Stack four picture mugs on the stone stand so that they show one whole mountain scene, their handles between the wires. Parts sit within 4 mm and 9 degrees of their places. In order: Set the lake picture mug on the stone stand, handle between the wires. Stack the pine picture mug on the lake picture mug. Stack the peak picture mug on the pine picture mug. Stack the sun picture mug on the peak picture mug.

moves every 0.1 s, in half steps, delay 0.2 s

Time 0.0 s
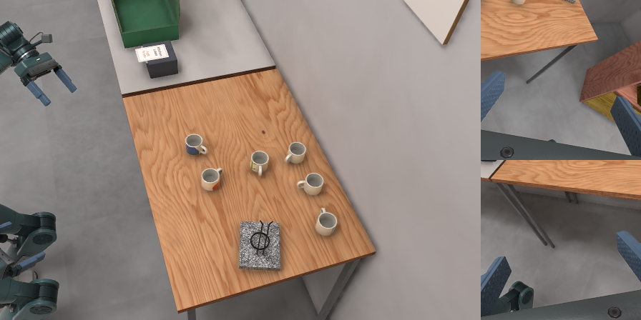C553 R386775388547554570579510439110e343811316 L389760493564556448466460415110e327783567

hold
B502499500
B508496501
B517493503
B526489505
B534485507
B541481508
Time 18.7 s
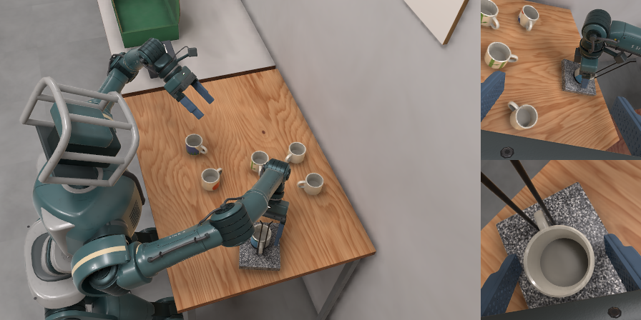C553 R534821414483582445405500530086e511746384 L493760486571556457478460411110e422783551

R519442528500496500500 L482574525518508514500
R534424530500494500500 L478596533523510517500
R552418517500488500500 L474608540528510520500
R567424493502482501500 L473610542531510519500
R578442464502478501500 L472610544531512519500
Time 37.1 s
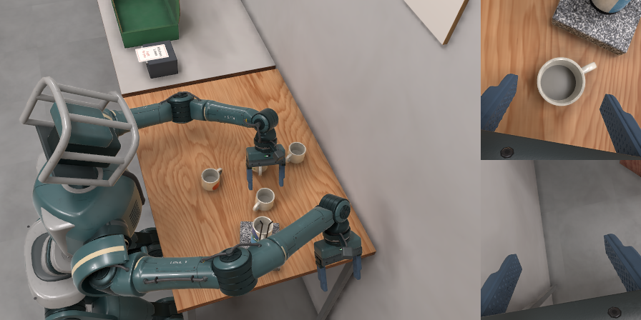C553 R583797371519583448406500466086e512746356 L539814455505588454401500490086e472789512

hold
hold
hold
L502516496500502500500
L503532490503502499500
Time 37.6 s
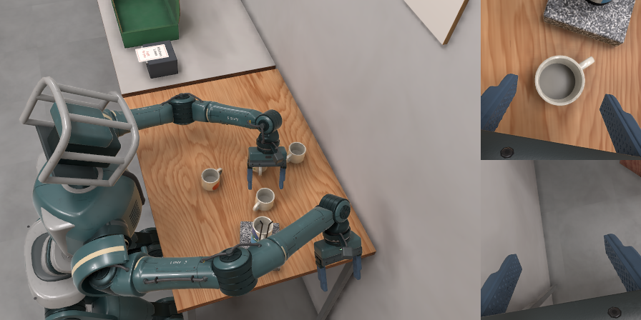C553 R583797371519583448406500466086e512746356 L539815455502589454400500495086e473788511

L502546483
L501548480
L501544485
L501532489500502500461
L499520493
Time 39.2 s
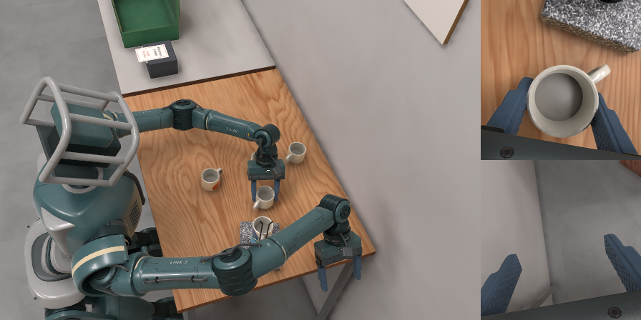C553 R583797371519583448406500466086e512746356 L538821450505590456401500489057e473792510

L483404484500466500500e504464505
L486408475498466499500
L491418466499464502500
L495432454499464502500
L498444440500464500500
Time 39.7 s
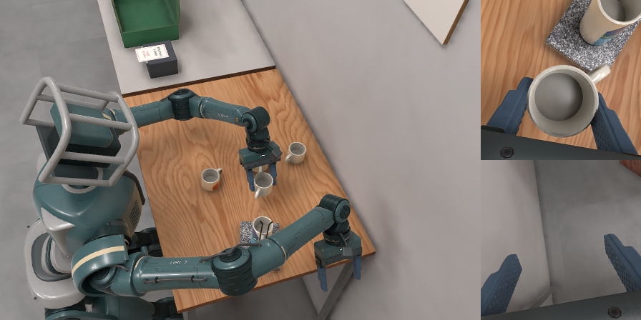C553 R583797371519583448406500466086e512746356 L535799446517589458407500463057e473784512

L502462428500466500500
L506476426500468500500
L505488439498476499500
L503494456498484499500
L501498478500492500500
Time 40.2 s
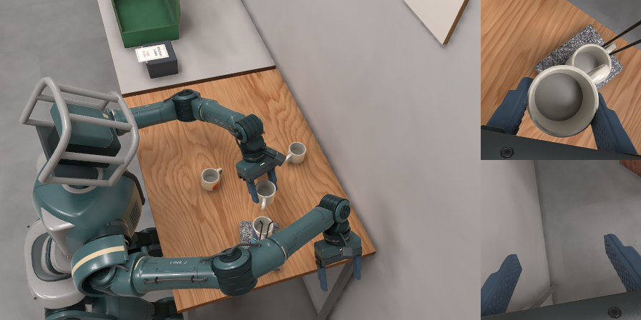C553 R583797371519583448406500466086e512746356 L535788429528590465422500437057e478774502

hold
hold
hold
hold
L500510487
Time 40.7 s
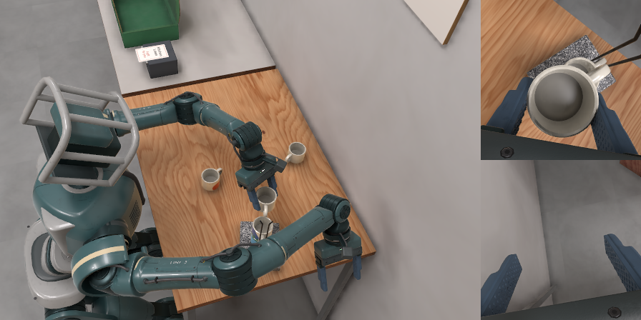C553 R583797371519583448406500466086e512746356 L535788425530589467426500433057e479772498

L499520472
L498532458
L497534455
L497530462
L500522475
L499520488
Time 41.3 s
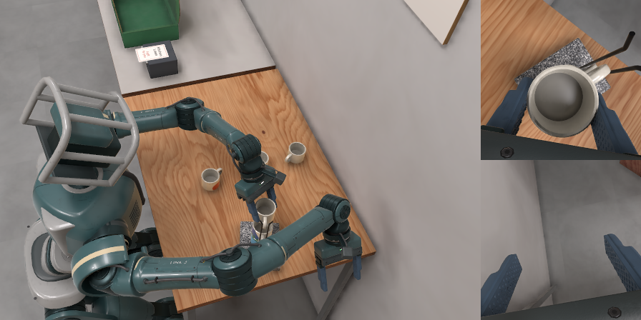C553 R583797371519583448406500466086e512746356 L535794417530589466426499433057e481775492

L499518497
L499516502
L501510503
hold
L500502500
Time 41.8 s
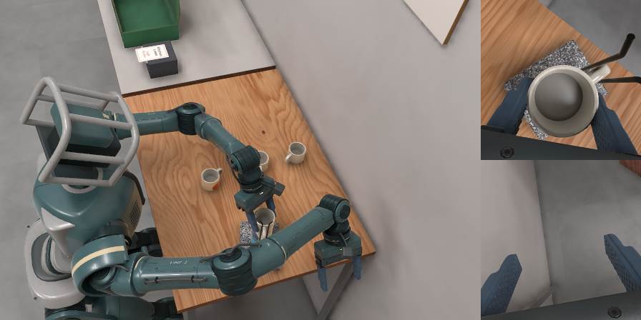C553 R583797371519583448406500466086e512746356 L535799415530589466426499433057e481778492

hold
hold
L500502500500500500529
hold
hold
hold
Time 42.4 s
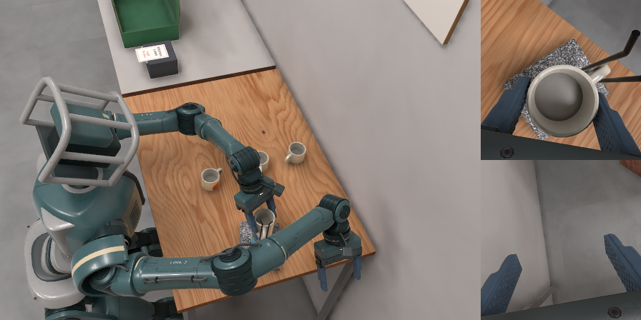C553 R583797371519583448406500466086e512746356 L535799415530589467426500433067e481778492

hold
hold
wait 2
L488490514500498500500
L473480529500496500500
L450470546500490500500
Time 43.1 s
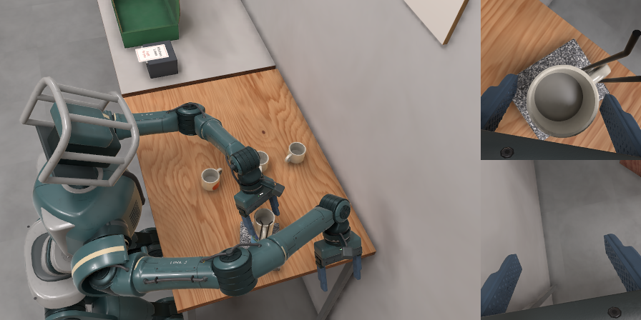C553 R583797371519583448406500466086e512746356 L534799416530589467426500433086e481778493

Re500500500 L433468557500482500500e480500562
L423468563500474500500e476498566
L420474564500466500500e477494560
L426480558500462500500e479490548
L434486551500460500500e477474542
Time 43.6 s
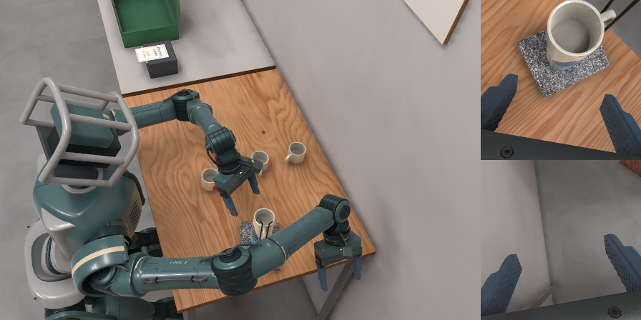C553 R583797371519583448406500466086e512747356 L519792429535589471437500422086e477777505

L442494544501460503500e474454545
L448498542501460503500e471442541
L453502541501460503500e473450533
L459506539500460500500e473454529
L467516537500460500500e479470523
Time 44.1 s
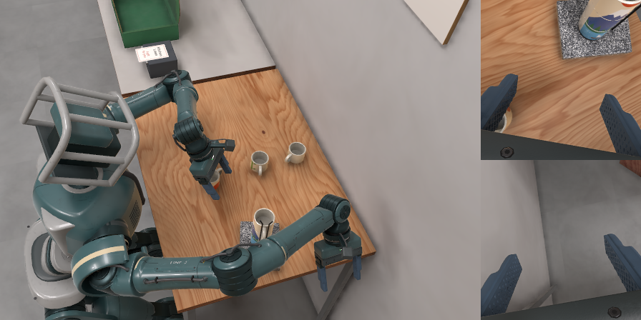C553 R583797371519583448406500466086e512746356 L503790442544589487472500404086e469766519

L474522536500462500500e480470516
L480528537502462501500e481470515
L484532539500460500500e484482512
L488542539500460500500
L490546540500460500500e493504510
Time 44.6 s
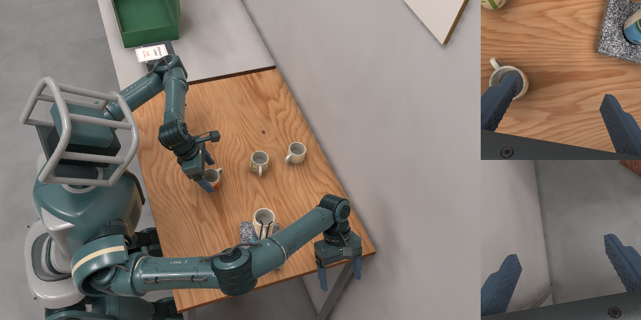C553 R583797371519583448406500466086e512746356 L496795451546589502503500400086e464760523

L492550541502460501500e490492510
L494550542500462500500e490500510
L494552542500462500500e493514512
L492550541500464500500
L492538532502472501500
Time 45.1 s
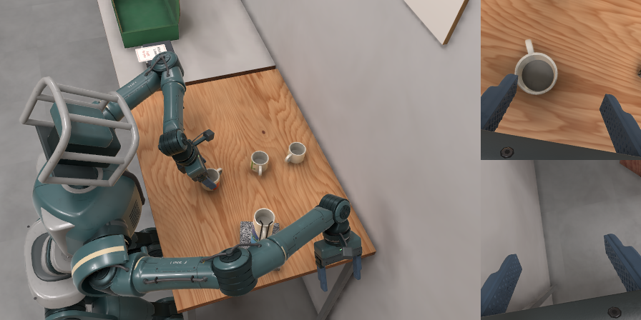C553 R583797371519583448406500466086e512746356 L494807462542589517537500407086e461759526

L495526522500482500500e494502506
L497514510500490500500e496490503
L498504504e499492497
hold
hold
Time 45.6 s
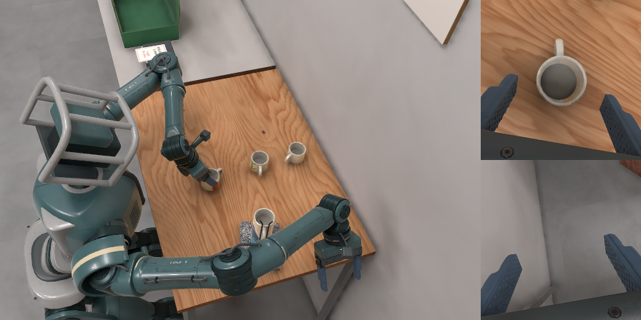C553 R583797371519583448406500466086e512746356 L492815468538589525555500416086e460761528

L507516504500502500500
L512532507499504502500
L515546510
L516548508498502499500
L514542508498502499500
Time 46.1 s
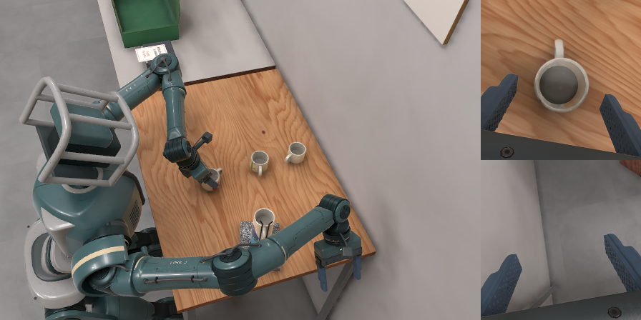C553 R583797371519583448406500466086e512746356 L494819469538589524553500415086e460764529

L510530507500502500461
L506518506500500500500
L504512502
hold
L500502500
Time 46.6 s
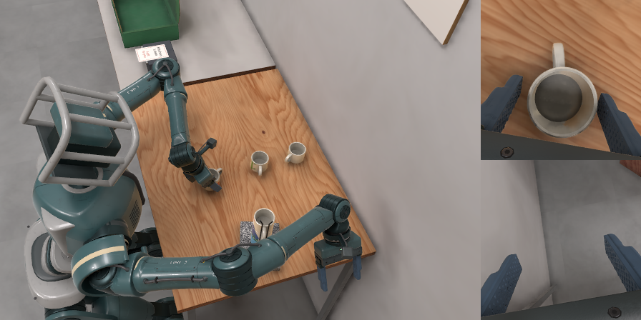C553 R583797371519583448406500466086e512746356 L497827470538589523553499415073e460769530

hold
hold
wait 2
L504488497500508500500
L510476494500516500500
L516462488500526500500
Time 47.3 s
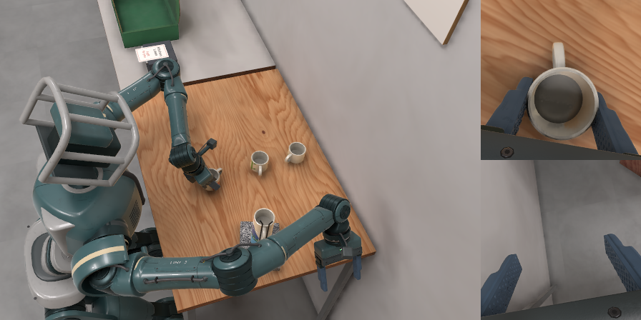C553 R583797371519583448406500466086e512746356 L497828470538590523552500415057e460769531

L520452484500534500500
L525446479500538500500
L528446477500540500500
L528448472500540500500e496476500
L530450469498540499500e497476496
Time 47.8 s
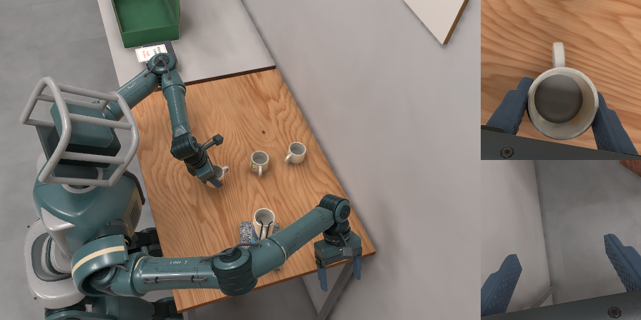C553 R583797371519583448406500466086e512746356 L501818467543590513530500405057e458765532

L530452466498540499500
L532454465501540498500
L533456463501540498500
L531460462500540500500
L530460464498542499500
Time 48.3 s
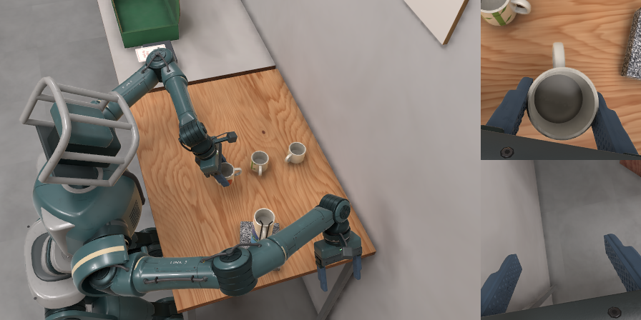C553 R583797371519583448406500466086e512746356 L509806459545589497495500400057e458760531

L529460463498540499500
L528460465500540500500
L528460465501540498500
L526462468501540498500
L523464469498540499500
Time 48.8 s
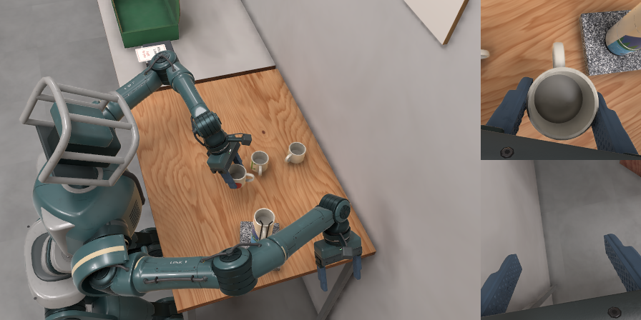C553 R583797371519583448406500466086e512746356 L518794448540589480456500410057e462758525

L522466471498540499500
L520468472500540500500
L519468474501540498500
L518470475501540498500
L517472477498542499500
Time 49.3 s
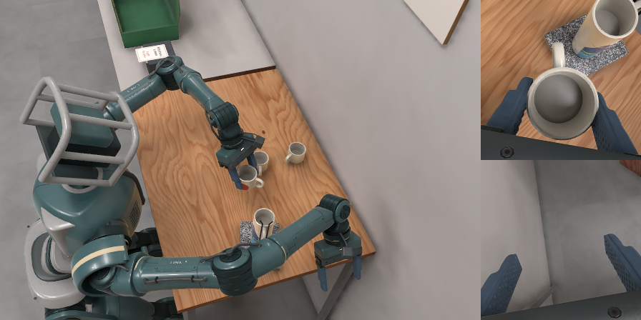C553 R583797371519583448406500466086e512746356 L523785441531589467427500432057e468758518

L517476477498542499500
L517478477500540500500
L514480478501540498500
L514482478501540498500
L513486480498540499500
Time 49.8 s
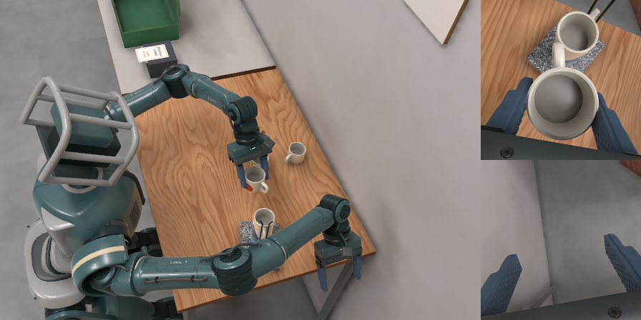C553 R583797371519583448406500466086e512746356 L527779435518589458409500459057e472758511

L513490480498540499500
L512492482500540500500
L512496482501540498500
L512498482501540498500
L511502483500538500500
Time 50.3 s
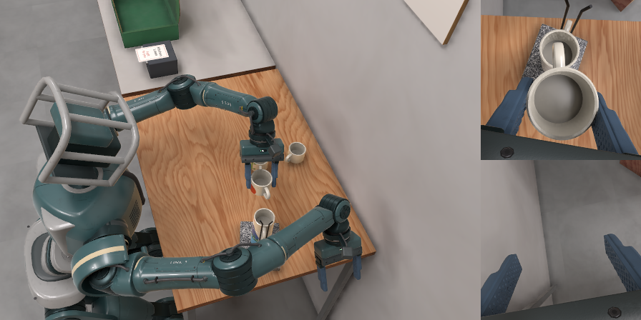C553 R583797371519583448406500466086e512746356 L531776430502589454400500494057e477758499

L510502485500536500500
L508504489498528499500
L505502491499520497500
L502502496
hold
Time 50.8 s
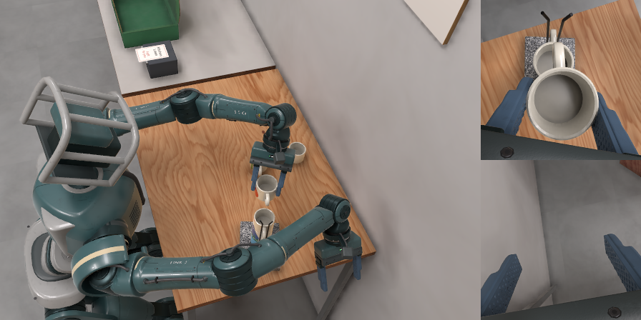C553 R583797371519583448406500466086e512746356 L534777426488589455404500527057e480756484

L500500500500500500500
hold
L500498500
L501500498
L499510486502500501500
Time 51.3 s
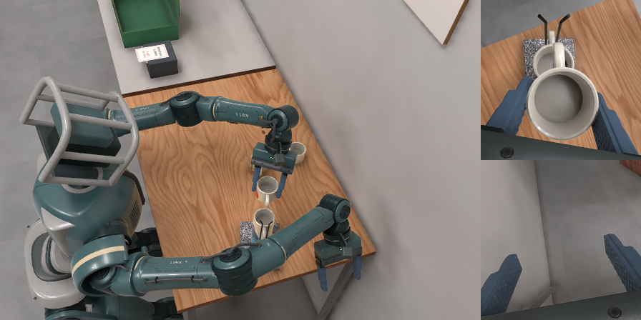C553 R583797371519583448406500466086e512746356 L534777425486589456405501531057e480756482

L498522470
L498530456502500501500
L499534452502500501500
L498532461
L498526474
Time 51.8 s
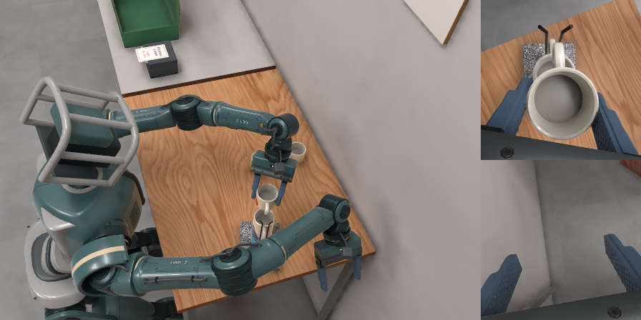C553 R583797371519583448406500466086e512746356 L534781420486589457405500531057e480757479

L499520488
L499518497
L501514503
L501510503
L500504500
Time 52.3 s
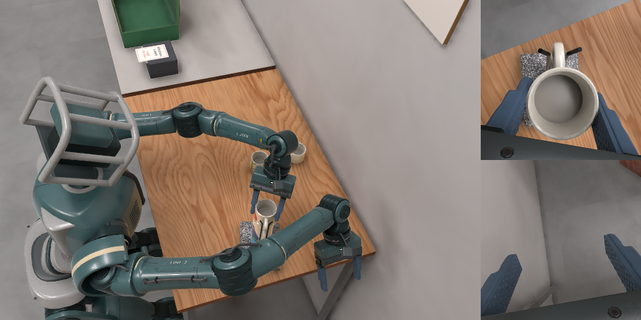C553 R583797371519583448406500466086e512746356 L533788414486589457405499531057e481761477

hold
hold
L500502500500500500529
hold
hold
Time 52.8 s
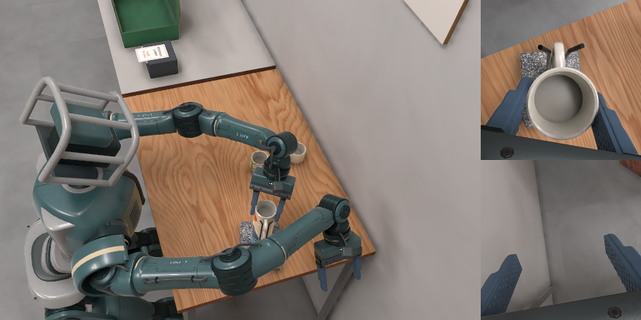C553 R583797371519583448406500466086e512746356 L533789414486589457405500531057e481762477

hold
hold
hold
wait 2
L505486516
L510474537
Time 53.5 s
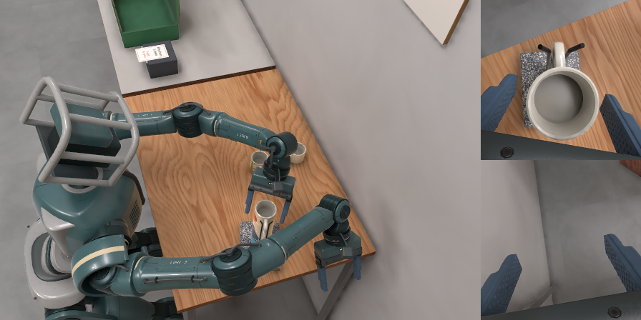C553 R583797371519583448406500466086e512746356 L533789414486589457405500531086e481762477

L514460564
L512458584
L510462600
L507472610
L505482609
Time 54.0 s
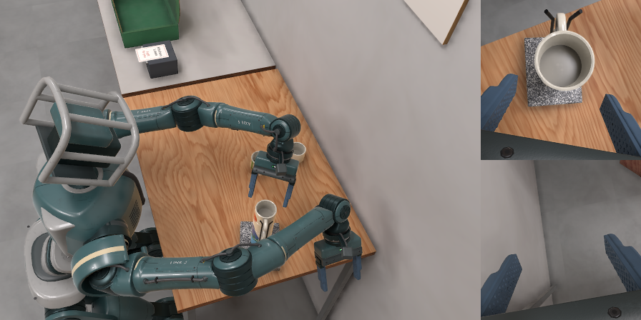C553 R583797371519583448406500466086e512746356 L536781428486589457405500531086e480757484

L505488602
L502494581
L502498556
L501500528
L500500509
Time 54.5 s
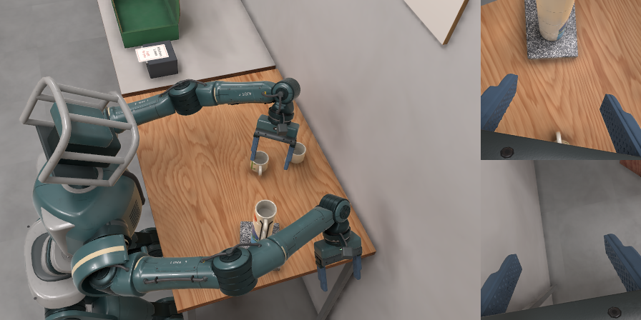C553 R583797371519583448406500466086e512746356 L537777453486589457405500531086e478756495

hold
hold
hold
hold
hold
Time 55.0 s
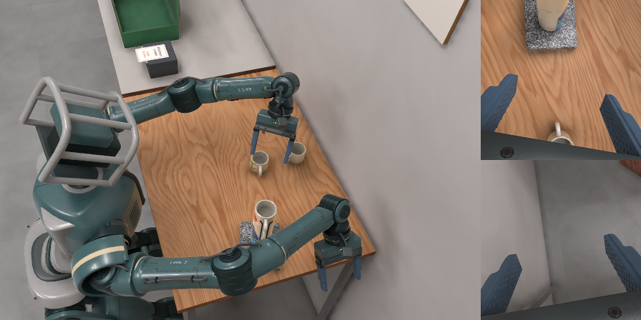C553 R583797371519583448406500466086e512746356 L537777456486589457405500531086e477756495

hold
hold
hold
hold
hold
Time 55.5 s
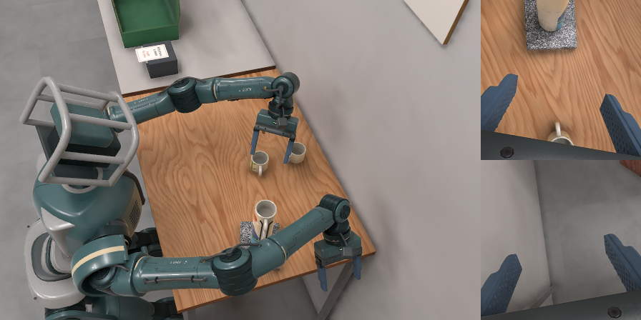C553 R583797371519583448406500466086e512746356 L537777456486589457405500531086e477756495

done
